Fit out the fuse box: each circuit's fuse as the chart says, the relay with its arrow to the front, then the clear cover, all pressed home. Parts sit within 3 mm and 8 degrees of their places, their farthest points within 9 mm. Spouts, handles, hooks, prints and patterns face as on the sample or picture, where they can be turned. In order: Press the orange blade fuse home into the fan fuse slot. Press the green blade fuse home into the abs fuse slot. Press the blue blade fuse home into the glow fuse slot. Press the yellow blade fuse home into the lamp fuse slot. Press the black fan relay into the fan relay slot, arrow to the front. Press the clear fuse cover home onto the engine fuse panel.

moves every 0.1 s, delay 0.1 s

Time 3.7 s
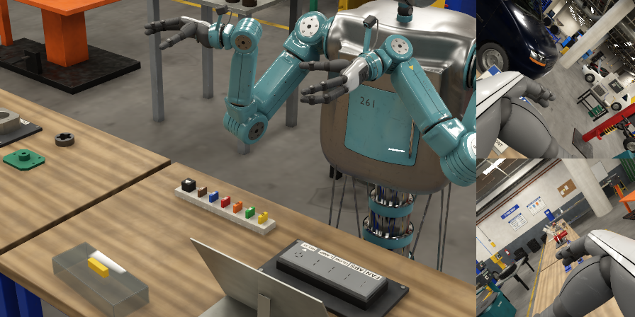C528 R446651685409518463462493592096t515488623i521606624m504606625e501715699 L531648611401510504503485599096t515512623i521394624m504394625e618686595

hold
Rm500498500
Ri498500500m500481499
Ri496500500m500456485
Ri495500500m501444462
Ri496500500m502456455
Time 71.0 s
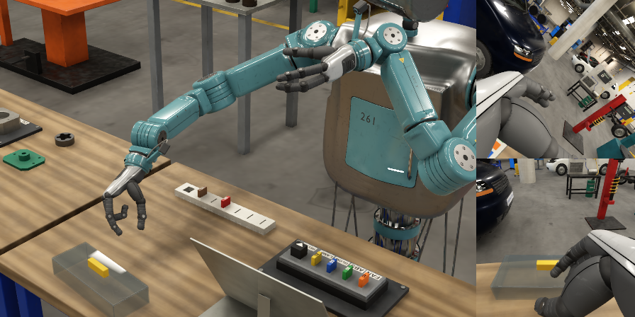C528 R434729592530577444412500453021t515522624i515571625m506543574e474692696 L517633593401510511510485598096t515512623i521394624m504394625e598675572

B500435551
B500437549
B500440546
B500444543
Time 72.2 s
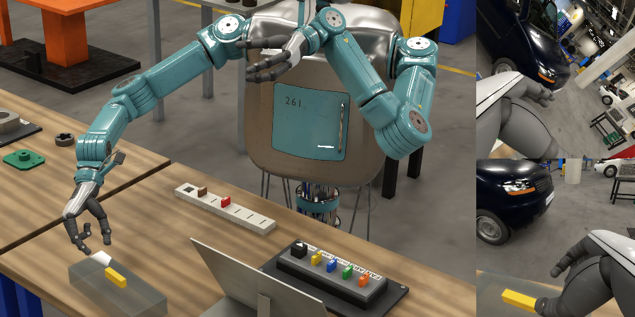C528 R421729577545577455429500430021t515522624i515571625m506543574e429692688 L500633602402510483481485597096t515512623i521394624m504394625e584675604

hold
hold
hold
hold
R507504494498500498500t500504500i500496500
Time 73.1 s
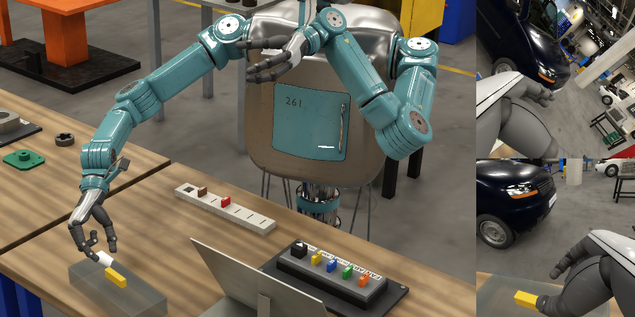C528 R427733571550570450429501430010t515529623i516564624m506543573e434696684 L500633602402510483481485597096t515512623i521394624m504394625e584675604

R507521494497500498500t499496501i499505501m500500501
R502521498t500497501
R500518500
R500510500
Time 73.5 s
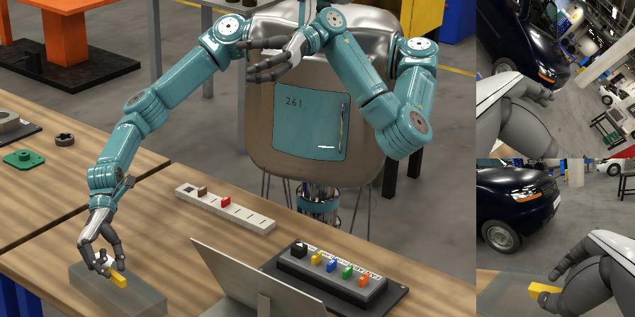C528 R430741569552567447429500430011t515529624i515565625m506543574e437700682 L500633602402510483481485597096t515512623i521394624m504394625e584675604

hold
hold
Rt500503500i500499500
Rt500506500i500497500
hold
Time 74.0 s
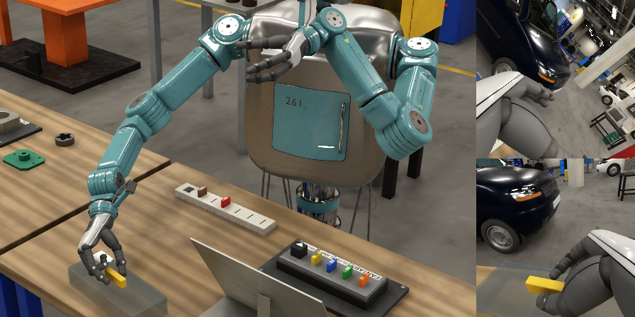C528 R430743569552567447429500430012t515528624i515567625m506543574e438700681 L500633602402510483481485597096t515512623i521394624m504394625e584675604

Rt500505500i500496500
Rt500504500i500496500
Rt500499500
Ri501496501
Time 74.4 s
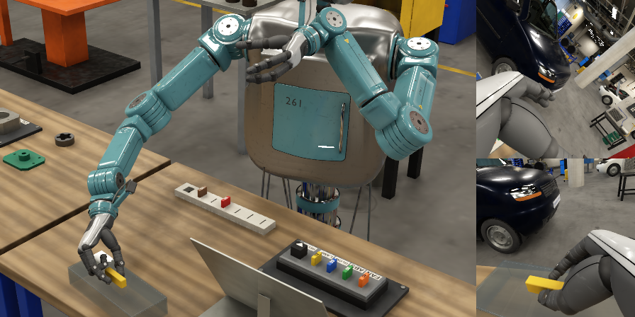C528 R430743569552567447429500430006t515533625i515563625m506543574e438700681 L500633602402510483481485597096t515512623i521394624m504394625e584675604

Ri501496500
Ri501495500
Ri500494500
Rt500505499i500495499
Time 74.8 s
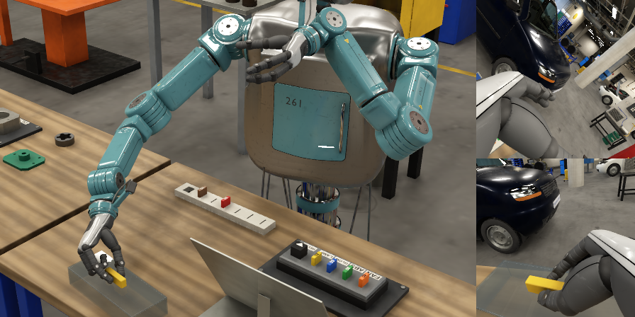C528 R430743569552567447429500430005t515531624i516559626m506543574e438700681 L500633602402510483481485597096t515512623i521394624m504394625e584675604

Rt501513496i502488495m500500498
Rt502519494i503484493m500500497
Rt501516495i502487494m500500497
Rt501514496i502489496m500500497
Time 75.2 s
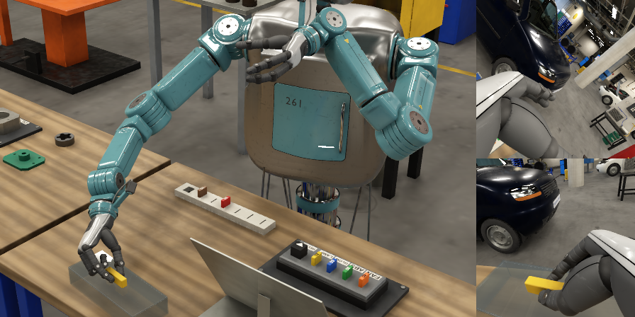C528 R430743569552567447429500430002t515533624i516556625m507544572e438700681 L500633602402510483481485597096t515512623i521394624m504394625e584675604

Rm500500497
Rt501513496m500500497
Ri502488495m500500497
hold
Rm500500497
R500498500
R500493500
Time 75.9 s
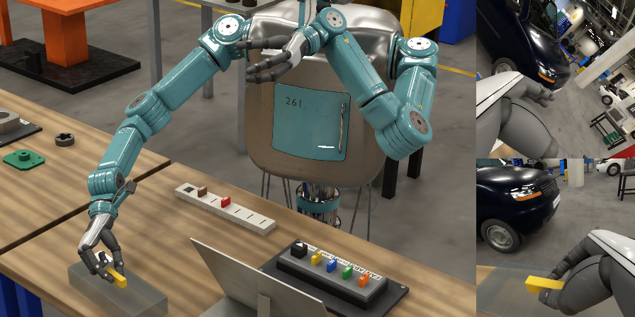C528 R430743569552567447429500430002t515533624i517557625m507544567e438700681 L500633602402510483481485597096t515512623i521394624m504394625e584675604

R500486500m500501498
R501475501
R504467504
R513465515500499500500t503516495i502485494m500501499
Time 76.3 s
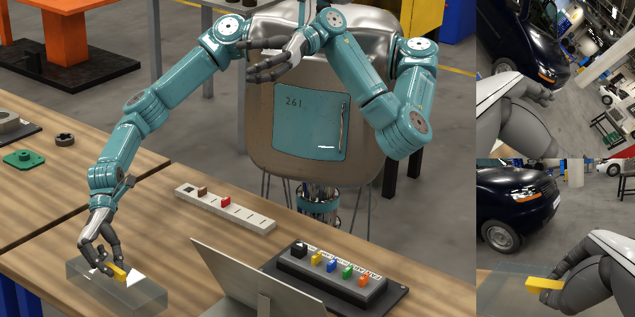C528 R431736569552567447429500430002t514534624i517557625m507545564e435698684 L500633602402510483481485597096t515512623i521394624m504394625e584675604

R523469526500498500500t504519493i503482492e480494531
R530479535500497499500t504522492i504479491m500500499e482497537
R535488539500497499500t504524490i504477489e487501538
R536492541500497499500t504527488i505474487e490502537
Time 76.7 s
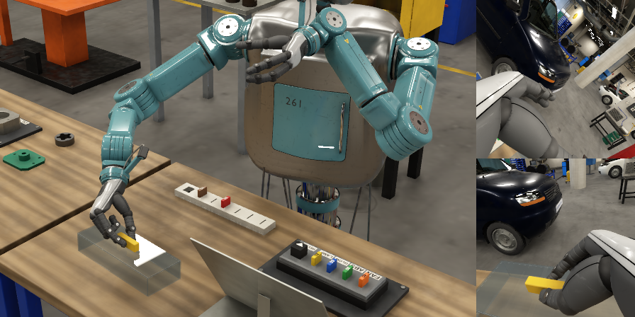C528 R440724581553567448431500428002t515534624i516557625m507545563e428697698 L500633602402510483481485597096t515512623i521394624m504394625e584675604

R536493541500497500500t504528487i505473486e492500534
R536493541500497500500i505473486
R537493540500497499500t505527488
R539493539501496499500
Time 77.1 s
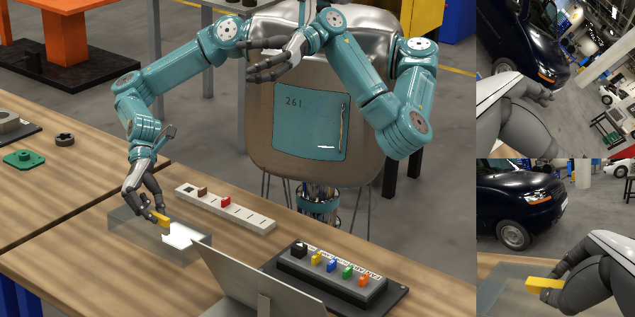C528 R453721596554567450433499426001t515535623i517557625m507545563e425697709 L500633602402510483481485597096t515512623i521394624m504394625e584675604

R541494536
R545494529500497500500
R549495520500497500500
R553497508e515523480
